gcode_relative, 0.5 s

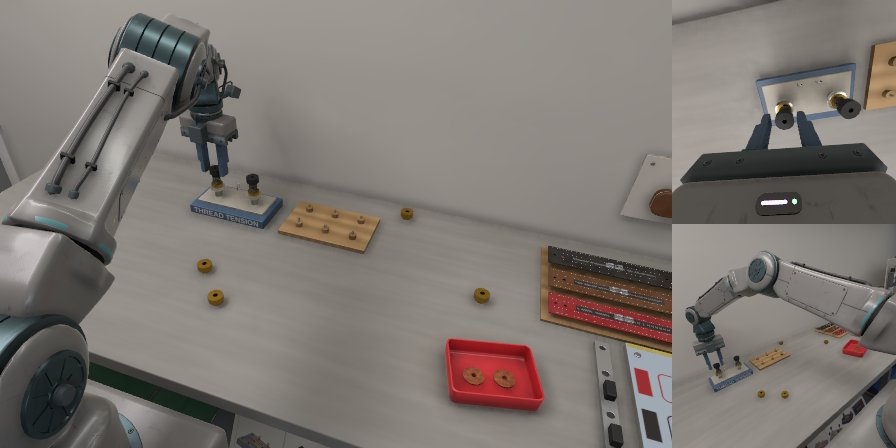R 710 217 916, 0 -1 -100, -9 -100 1, 36. Base. Camera -73 -326 1435, 77 26 -58, 33 -94 3

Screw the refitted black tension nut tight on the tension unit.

G91 G1 X0.0 Y0.1 Z0.0 A-0.1 B0.0 C-6.7 S18.5
